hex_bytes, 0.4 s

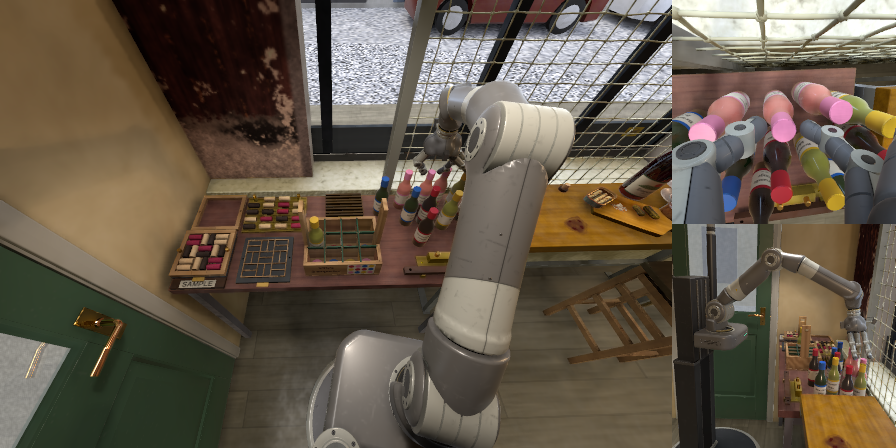R 356 606 700, 11 98 16, 99 -10 -7, 35, tips 0 -31 175, 30 122 159, 0 28 178, -30 124 157. Base. Camera 1664, 0 80 60, 100 0 0

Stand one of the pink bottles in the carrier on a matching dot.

7F57F9859800800800DDC8008488028008008008007A7804800800800800800800
